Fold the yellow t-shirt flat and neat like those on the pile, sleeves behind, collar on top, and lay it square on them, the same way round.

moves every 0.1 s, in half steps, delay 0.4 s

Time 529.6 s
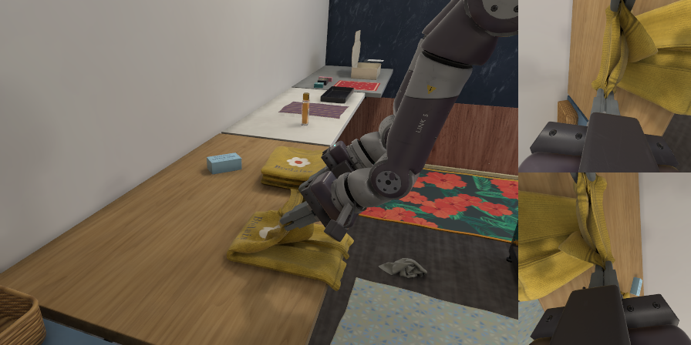C524 R522596452422561512442421521006e596497440 L512598418432560542557579479005e572496381

R525518492508500519500 L523520492508500519500
R523520492508500519500 L523520492508500519500
R521520492506500520500 L523520492508500519500
R521518492506502520500 L521518492506498520500
R519516492508504517500 L518516494506496518500
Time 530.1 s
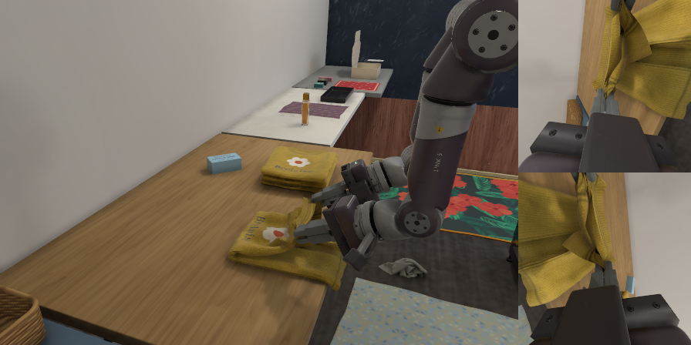C524 R528601450412545514457411515006e595507439 L518603416423545546543589484005e572507383

R518516494508506515500 L518516494506494518500e566556474
R516514494507508513500 L516514494506494516500
R518514494507508513500 L521512490504492516500
R516512494507508513500 L521514490503492514500
R514512497505506512500 L514514495503492512500
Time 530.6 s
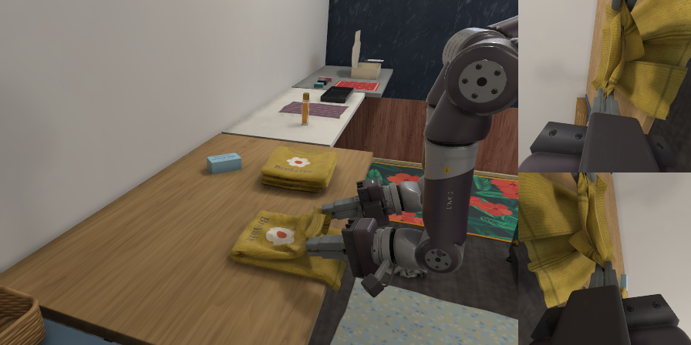C524 R533607448406529518472405510006e595521437 L523608414417530546528595490005e573521385

R512512497505506512500 L512514497503492512500
R512508497505506512500 L512510497503494512500
R510506495505506510500 L512508497503494510500
R508506495505506508500 L510506495501496508500
R506504499 L506502495501498506500
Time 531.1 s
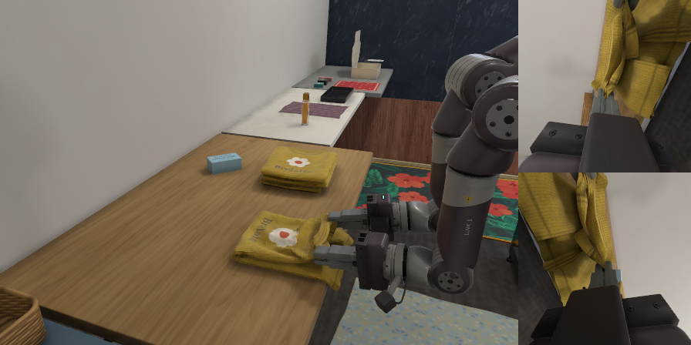C524 R537611447405518525483402506006e596532432 L526612412411518542517598494005e584532383

hold
hold
hold
hold
hold
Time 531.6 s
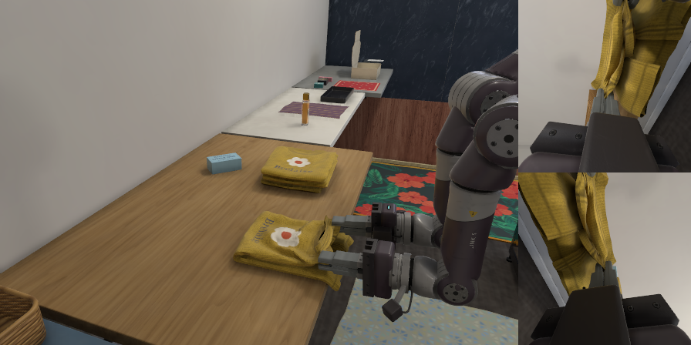C524 R538613446405510530490401504006e598539428 L528614412408510539510599496005e587539384

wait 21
L502498500
hold
hold
hold
hold
hold
hold
hold
hold
hold
R504500498500500502500 L504502500500500502500
R506504497502500504500 L504504498502500504500
R506506497503500506500 L506506497503500506500
R506506497503500508500 L506508497503500508500
R508508497503500508500 L508510497503500508500
R508508497503500508500 L508508497503500508500
R508508497503500506500 L508506497503500506500
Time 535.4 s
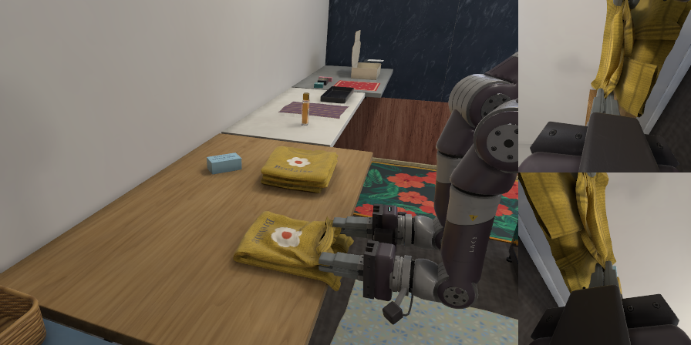C524 R539614446405509530491400503006e598540428 L528615412408509539508600497005e587541384

R508506497501498506510 L508504497502500504510
R508498497500498504509 L506500497500500502509
R508494497500498500509 L502494500500502502515
R506490497 L504492500
R508492497500500500505 L506492497
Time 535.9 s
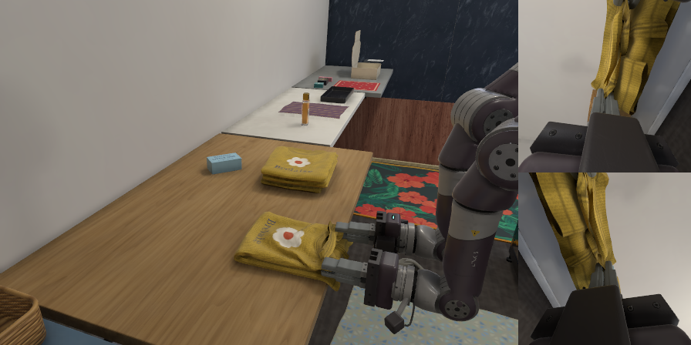C524 R540616445405503530497400501006e600546427 L530618411408503539503600499005e589547383

R512494497500500500500 L512494495500500498500
R518498494500500498500 L518498494498500496504
R523500492497500494500 L523502492497500494500
R527502491497500492506 L525502490497500492504
R529502489497498490500 L529502489497500490500
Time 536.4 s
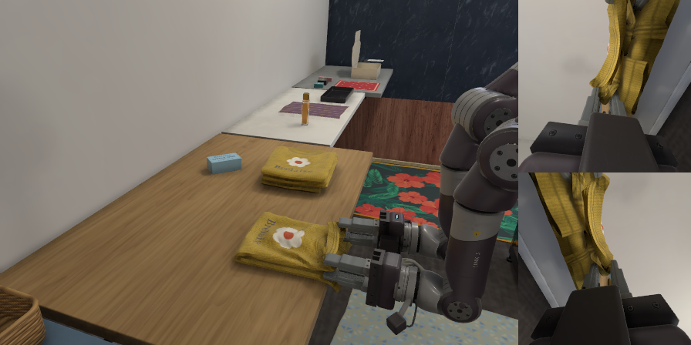C524 R542615445404502529498400501024e600546427 L531617411408502540502600499022e589547383

R531504489497498490510 L531502489497500490510
R533502489495500490500 L533502489497502490500
R533502489495500488515 L535502487495502488515
R533498487495500486500 L533500489495500488500
R531498487497500486515 L533500489495500488515
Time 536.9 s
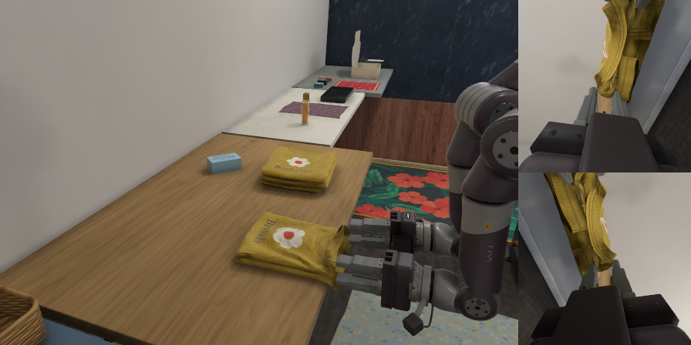C524 R548616443404509528491400503040e600543426 L537617409409509540509600497040e591544385

R527498489497500488500 L529498489497500488500
R523498492497500492500 L523496492497500490500
R516496494498500496500 L514498495497500494500
L506498497
hold
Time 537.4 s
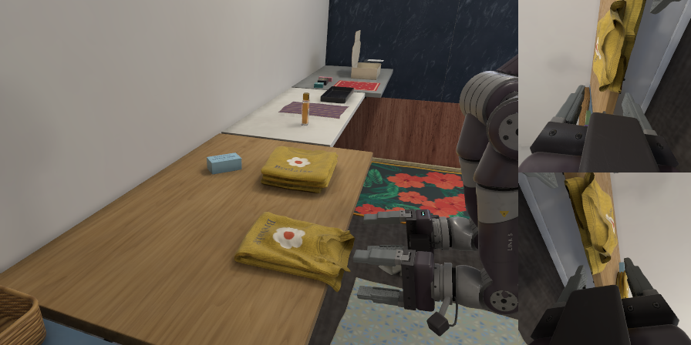C524 R556617440406521528480402507070e600538422 L545618405411521540519598492070e593538387

hold
hold
hold
L500498502
hold
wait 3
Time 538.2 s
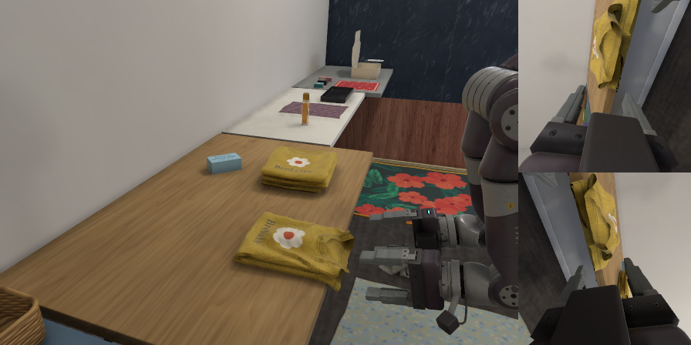C524 R559616439407524527477403508070e600536421 L548618404411524539523597491070e594535388

R500502500500500502503 L502502500502500502503
R500504500502500504507 L502504500503500506507
R500506500503500508500 L500506502503500508500
R500508500503500508506 L498506502503500508505
R498508500503500510500 L498508502503500508500
R496508500503500510504 L496508502503500510504
R494506501505500510500 L492508503503500512500
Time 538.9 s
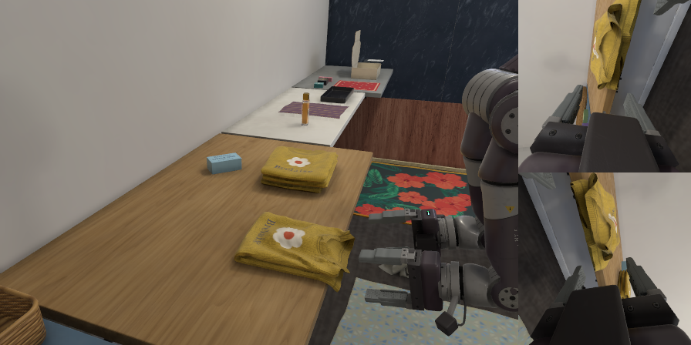C524 R559617439407523527479403508077e600537421 L547618405411522540521597492077e594537388

R492506503505500510500 L490506503505500512500
R488506505503500512500 L488506505505500510500
R486506505503500512503 L484504506503500510503
R482504506505500512500 L483504508503500512500
R479502508505500510500 L481502508505500512500
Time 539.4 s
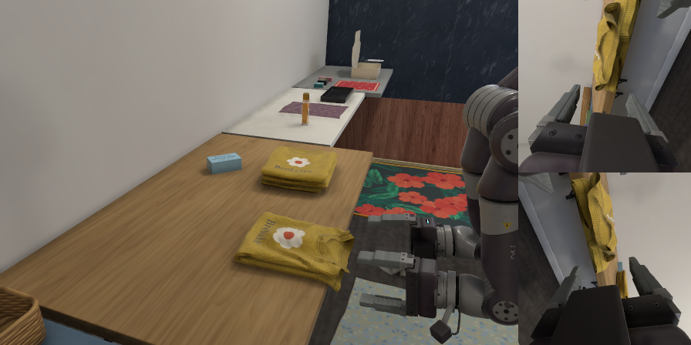C524 R557619439405514528487401505087e602544421 L546621406409514540513599495086e595544387

R477500508503500508500 L479500508503500508500
R477498508 L477498508500500504500
R479498508500500502500 L477496508500500502500
R479496508500500502500 L477496508
R481496508 L480496506500500502500
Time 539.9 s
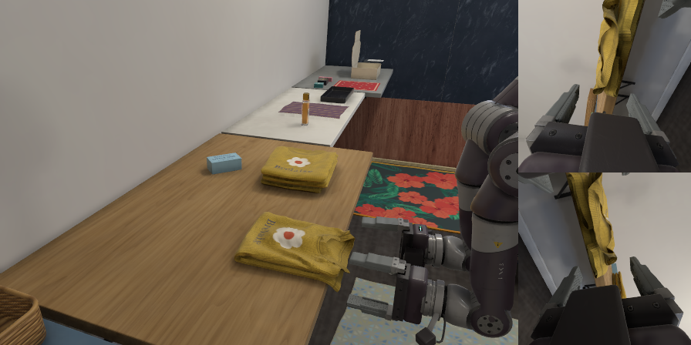C524 R553621441404503528497400501090e604551423 L541622408409503540503600499089e595552384

R482496506 L482496506
R490498503 L490496503
hold
R502498500 L502498500
hold
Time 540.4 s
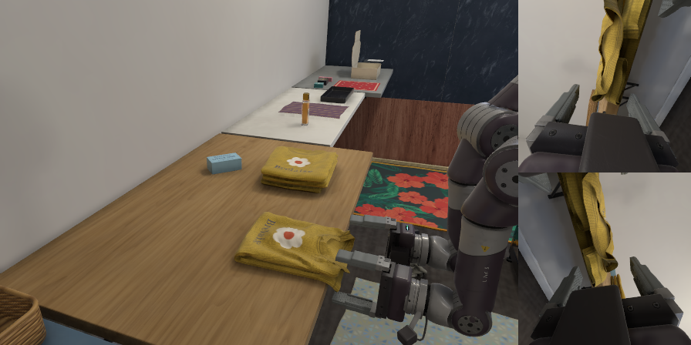C524 R546621443404500529500400500090e603552426 L535622410408500540500600500089e593553383

R502498500500500502496 L502498500500500500497
R500494500 L500494500
R500490500500500500494 L500490500500500500494
R500488500 L500488500
R502490500500500500494 L502490500500500500494
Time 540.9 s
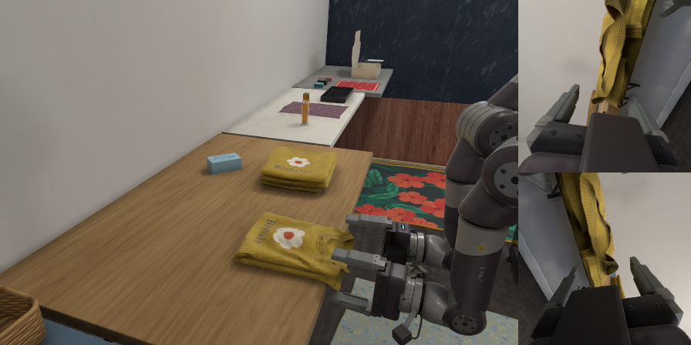C524 R545620444404500529500400500089e603552427 L533622410408500540500600500087e592553382

R502490498 L504490500
R504490498500500500494 L504490498502500500494
R506490497 L506490497
R508490497500500500494 L506490497500500500494
R506490497 L506490497
